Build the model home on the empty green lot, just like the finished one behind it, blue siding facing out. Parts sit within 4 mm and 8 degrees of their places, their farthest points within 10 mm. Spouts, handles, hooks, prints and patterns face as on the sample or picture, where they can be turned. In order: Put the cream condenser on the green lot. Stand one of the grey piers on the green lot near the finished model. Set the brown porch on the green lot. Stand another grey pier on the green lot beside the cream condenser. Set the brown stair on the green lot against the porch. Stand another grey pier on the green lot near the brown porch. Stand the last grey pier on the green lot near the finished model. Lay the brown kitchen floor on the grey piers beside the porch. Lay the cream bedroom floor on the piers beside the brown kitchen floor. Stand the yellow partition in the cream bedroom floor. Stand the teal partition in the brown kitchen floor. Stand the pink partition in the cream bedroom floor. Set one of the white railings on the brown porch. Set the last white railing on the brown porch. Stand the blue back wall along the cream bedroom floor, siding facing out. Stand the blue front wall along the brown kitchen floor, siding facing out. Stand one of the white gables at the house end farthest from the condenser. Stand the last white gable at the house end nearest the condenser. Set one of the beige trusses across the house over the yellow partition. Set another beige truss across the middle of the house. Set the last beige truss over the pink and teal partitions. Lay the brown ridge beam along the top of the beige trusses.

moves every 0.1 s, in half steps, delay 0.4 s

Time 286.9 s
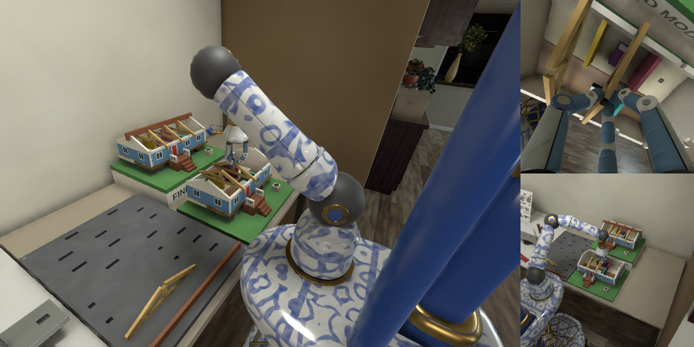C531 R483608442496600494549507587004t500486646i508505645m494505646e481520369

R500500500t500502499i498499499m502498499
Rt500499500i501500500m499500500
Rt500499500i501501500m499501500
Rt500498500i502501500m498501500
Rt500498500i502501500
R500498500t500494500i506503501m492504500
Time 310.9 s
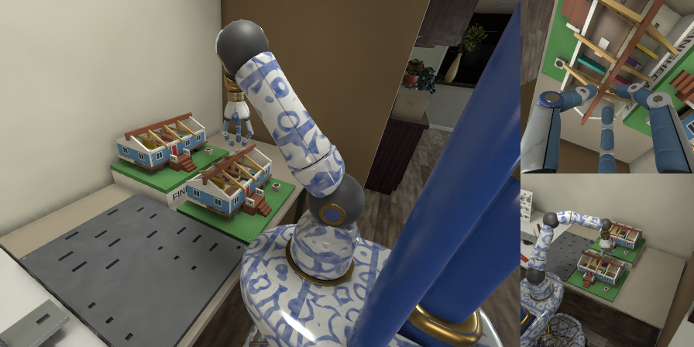C531 R486586449505600499413505548037t500472646i522513647m478513646e495508371

R513516476
hold
hold
R500500500
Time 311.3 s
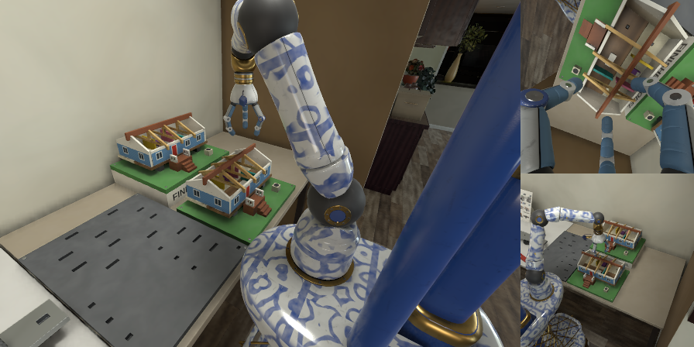C531 R493572437504600499413504549076t500453646i540523647m460523647e505498359

hold
hold
hold
hold
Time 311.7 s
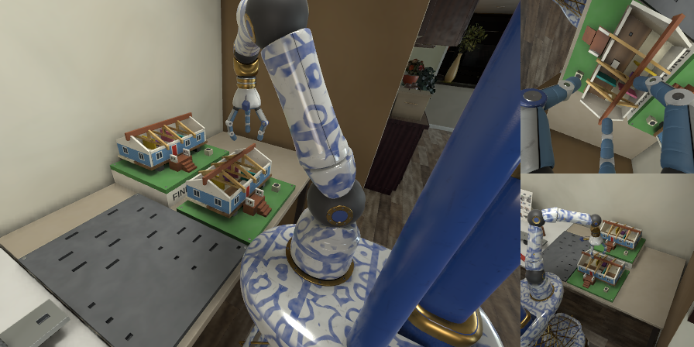C531 R495574434505600498413505549080t500452646i541524647m459524647e507496357

hold
hold
hold
hold
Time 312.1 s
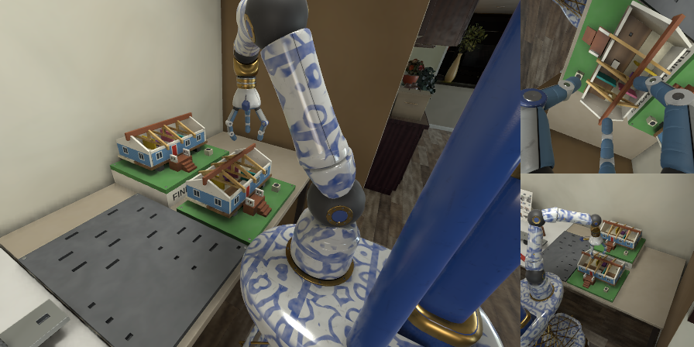C531 R495575434505600498413505549080t500452646i541524647m459524647e507496357

hold
hold
hold
hold
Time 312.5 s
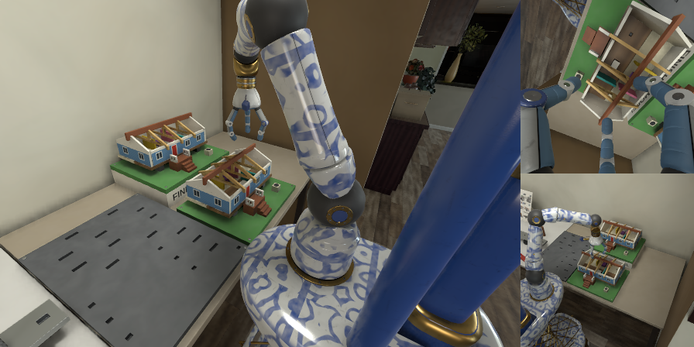C531 R495575434505600498413505549080t500452646i541524647m459524647e507496357

done
